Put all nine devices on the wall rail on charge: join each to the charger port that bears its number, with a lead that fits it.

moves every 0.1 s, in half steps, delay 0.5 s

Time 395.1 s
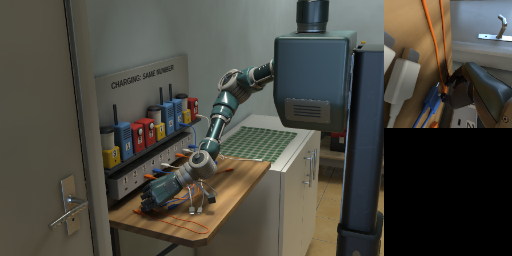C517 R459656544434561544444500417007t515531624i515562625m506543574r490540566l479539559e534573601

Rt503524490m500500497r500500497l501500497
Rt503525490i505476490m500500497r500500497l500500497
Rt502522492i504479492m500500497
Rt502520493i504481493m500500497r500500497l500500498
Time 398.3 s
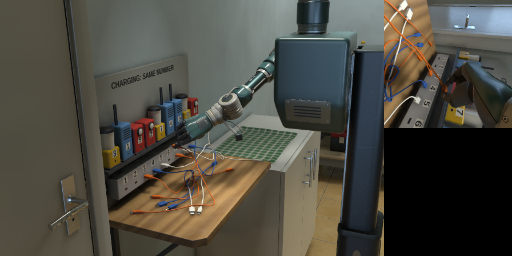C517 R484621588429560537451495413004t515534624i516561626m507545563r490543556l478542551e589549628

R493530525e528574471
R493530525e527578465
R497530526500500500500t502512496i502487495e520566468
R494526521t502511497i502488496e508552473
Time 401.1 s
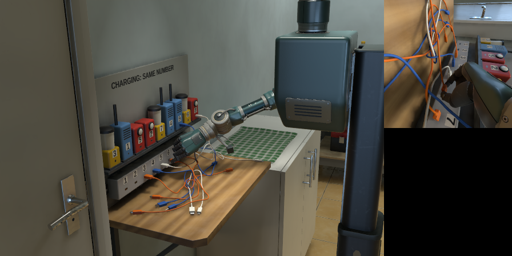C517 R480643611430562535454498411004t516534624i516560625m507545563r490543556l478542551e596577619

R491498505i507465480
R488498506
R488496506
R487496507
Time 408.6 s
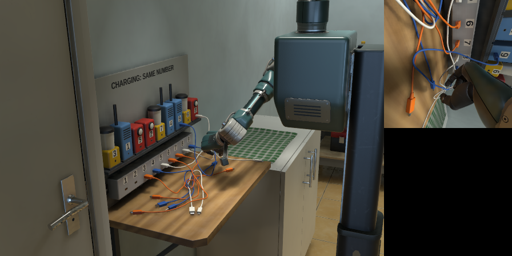C517 R520644626526564572406500534010t515529624i515564625m507543574r490540566l478539560e581561625

R478514508
R476504511
R477498510
R478496508e484494500
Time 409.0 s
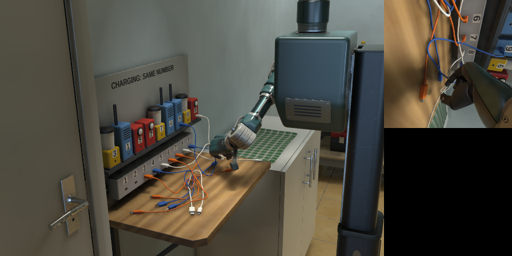C517 R526648626525564573405500532010t515529624i515564625m507543574r490540566l478539560e585563625

R479498507
R479498507
R482498506i499501500
hold
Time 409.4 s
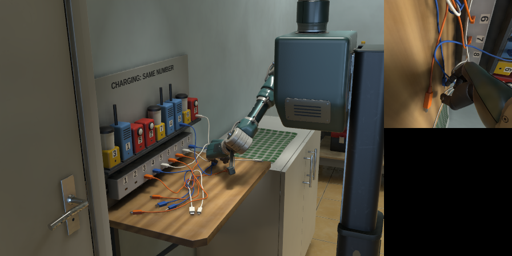C517 R522652629524564573405501531010t515529624i515564625m507543574r490540566l478539560e582565624

hold
hold
R498496499i500502500
R494492501i499502500
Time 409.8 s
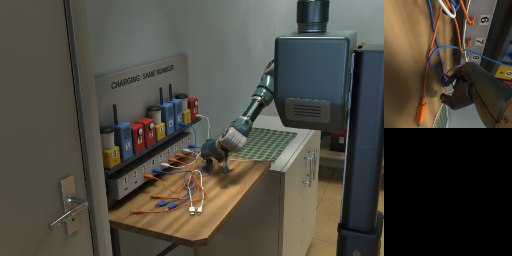C517 R517652631524564573405500531010t515529624i516564625m507543574r490540566l478539560e579564624

R481492508
R472496513501498498500
R478502508
R489504501
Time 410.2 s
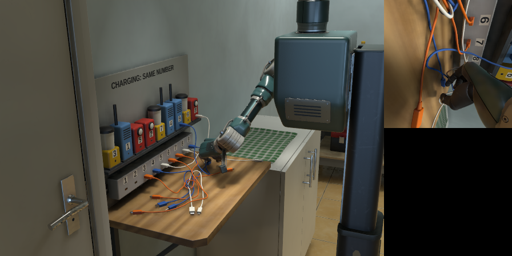C517 R516652631524564573405500531010t515529624i515564625m507543574r490540566l478539560e578564624

Ri500501501
hold
hold
hold
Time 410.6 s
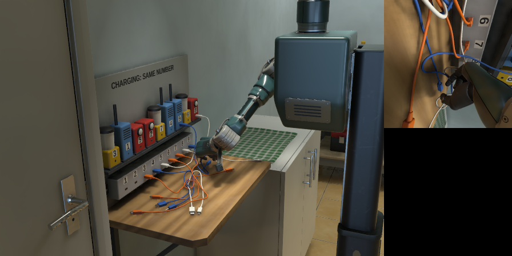C517 R512651634524563574405501530010t515529624i515565625m507543574r490540566l478539560e576564624

R501506496500502503500t500501501i499499500
R501514493501504506500
R502516494t500501500
R501512496
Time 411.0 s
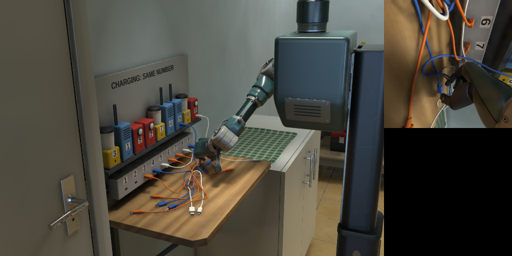C517 R511652634524563574405501530010t515529624i515565626m507543574r490540566l478539560e575564624

R500506497i500500499
hold
Ri500500499
Rt500502500i500497500
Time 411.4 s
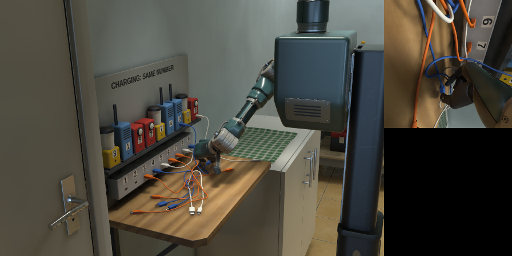C517 R511654633524564573405499532009t515530625i515564626m507543574r490540566l478539560e575566623

Rt500504500
Rt500504500i500497500
Rt501504500i501496500
Rt501504500i501496500
Rt500504500i500496500
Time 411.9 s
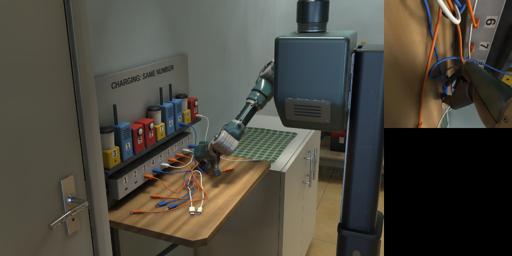C517 R511655633524564573405499532009t515530624i515564625m507543574r490540566l478539560e574567623

Rt500501500i500497500
Rt501510497i501490497m500500499r500500499l501500499
Rt502518493i503482493m500500497r500500497l501500497
Rt501513496i502487496
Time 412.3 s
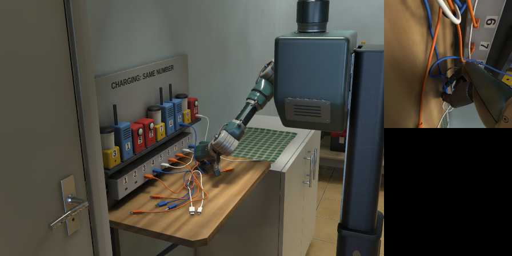C517 R511655633524564573405499532003t515534624i516560625m507543574r490540566l478539560e574567623

Ri502488496m500500497r500500497l501500497
Rm500500497r500500497l501500498
Rm500500497l500500498
Rm500500497r500500497l500500498
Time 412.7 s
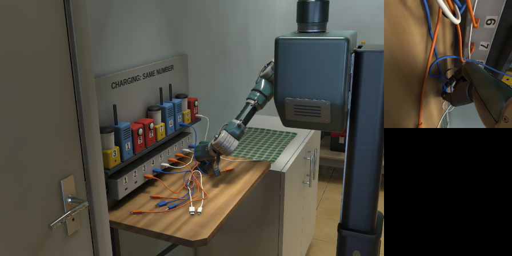C517 R511655633524564573405499532000t515535625i516558626m507543574r490540566l479539559e574567623

hold
R502498497m500500497r500501497l500501498
R511494493500492500500
R519488489500484500500m500500497r500501498l500501498
